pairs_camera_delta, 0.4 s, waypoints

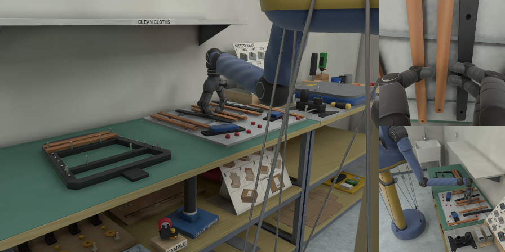R 112 -60 1660, 0 96 28, -74 19 -65, 30, tips 0 -27 159, 15 25 161, -15 25 160. Base. Camera 1199, 0 -96 -28

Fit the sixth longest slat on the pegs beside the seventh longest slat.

position x=+0 y=+1 z=+0 grip=-8 thumb thumb_x=+0 thumb_y=+7 thumb_z=+0 index index_x=+0 index_y=-6 index_z=+0 middle middle_x=+0 middle_y=-5 middle_z=+0 | base forward=+0 left=+0 turn_left=+0.0
